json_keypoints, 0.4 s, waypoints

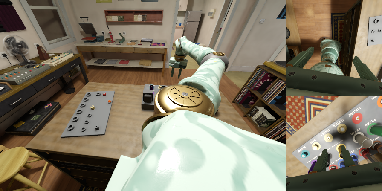R 63 -789 184, 0 -1 -100, -99 16 0, 36. L 409 13 376, 0 0 -100, 0 -100 0, 110. Base. Head -72 39. Camera 74 -73 546, 24 -74 -63, -95 -31 0
{"right": {"points": [63.0, -788.0, 303.9, 90.7, -793.7, 183.9, 35.0, -784.5, 183.9]}, "left": {"points": [408.7, 13.4, 495.7, 409.0, -51.9, 375.8, 409.0, 78.1, 375.6]}, "base": [0.0, 0.0, 0.000], "head": [-1.257, 0.682]}

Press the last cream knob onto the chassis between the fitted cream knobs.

{"right": {"points": [186.5, -709.3, 322.7, 213.9, -714.0, 202.6, 158.2, -705.3, 202.8]}, "left": {"points": [408.8, 13.3, 495.5, 409.1, -52.0, 375.7, 409.1, 78.0, 375.3]}, "base": [0.0, -0.1, 0.000]}
